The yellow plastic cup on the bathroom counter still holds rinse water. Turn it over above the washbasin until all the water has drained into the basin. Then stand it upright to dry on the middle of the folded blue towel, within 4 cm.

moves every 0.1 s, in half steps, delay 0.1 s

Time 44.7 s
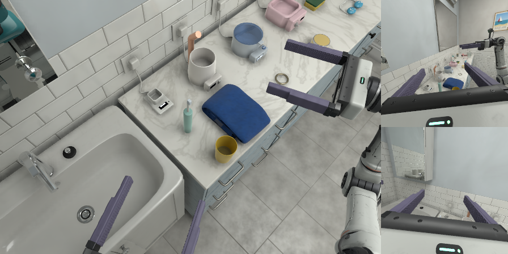C563 R543614346409507542542505590128e614681299 L486620278532507595595493469128e424671184

hold
R498510499499496497500
R496524498498492495500
R495544497498486492500
R492566498496478486500
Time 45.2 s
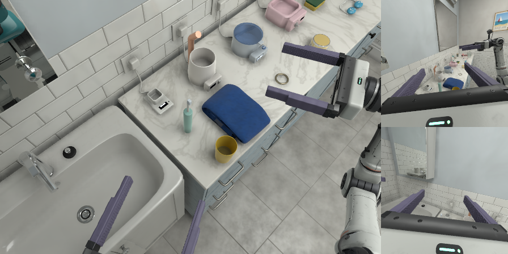C563 R543618346408510538538505592128e614682299 L486620278532507595595493469128e424671184

R490586497496474482500
R489598496497472480500
R488608493498470478500
R489610494498470478500
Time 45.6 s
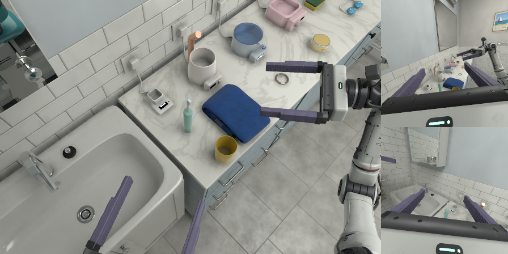C563 R540638345404523518519503598128e613686296 L486620278532507595595493469128e424671184

R491612495500472479500
R493612496502474480500
R492612498501476482500e493514492
R492610498502478483500
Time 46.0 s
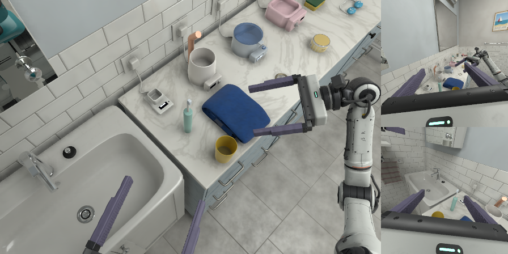C563 R538663344407537498498502600128e614689293 L486620278532507595595493469128e424671184

R494610499504478484500
R495610497503480486500e518494492
R495606497503482486500e519492495
R496596500504484489500e502500501
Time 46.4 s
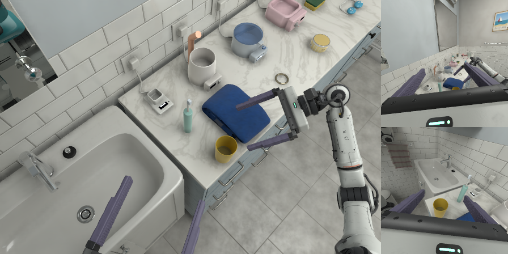C563 R537688343413547483481501598128e614691291 L486620278532507595595493469128e424671184

R497578501503488490500e492504502
R497556501502492492500
R498530499502496496500
R500512500
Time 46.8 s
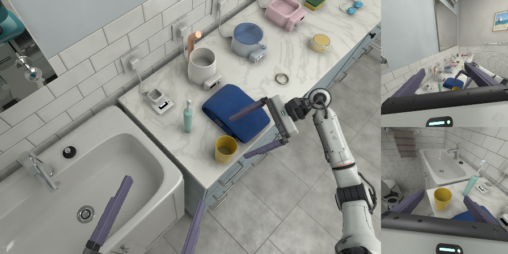C563 R536703343418553477473500596128e613691291 L486620278532507595595493469128e424671184

hold
hold
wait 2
R493514496
R485532494500500500484
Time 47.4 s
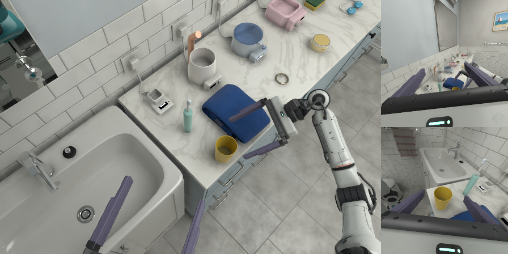C563 R536704343418553477473500596128e613691291 L486620278532507595595493469128e424671184

R475552488
R463566484
R459566484
R460558485
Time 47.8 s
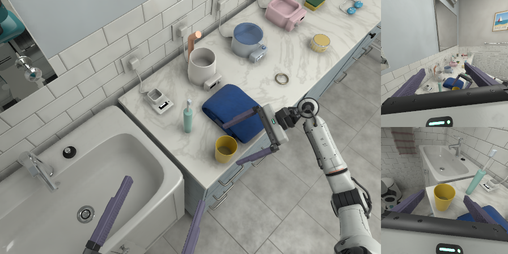C563 R532712341418553477473500596128e611696288 L486620278532507595595493469128e424671184

R466542488500500500473
R475526491
R489512496
hold
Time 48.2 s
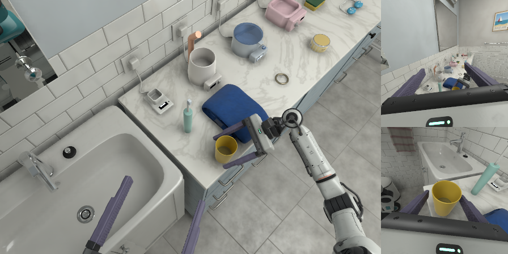C563 R523724338418553477472500596100e607699286 L486620278532507595595493469128e424671184

R500500500
R500500500500500500464
hold
hold
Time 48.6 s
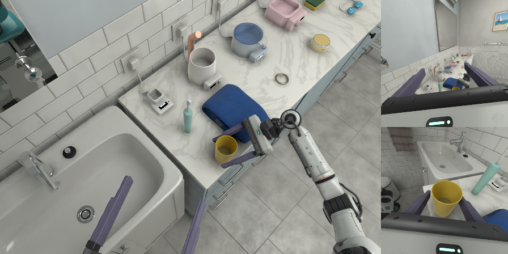C563 R523725338418553477473500596090e607700285 L486620278532507595595493469128e424671184

hold
hold
R500500500500500500494
hold
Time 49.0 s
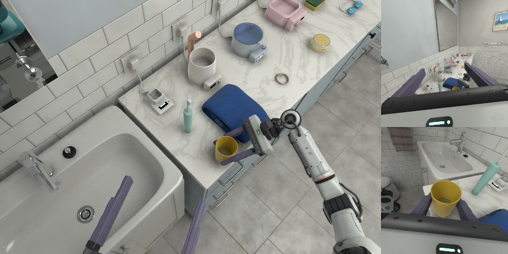C563 R523725338418553477473500596068e607700285 L486620278532507595595493469128e424671184

hold
R500486500
R496470498e496498507
R482454492500498500500
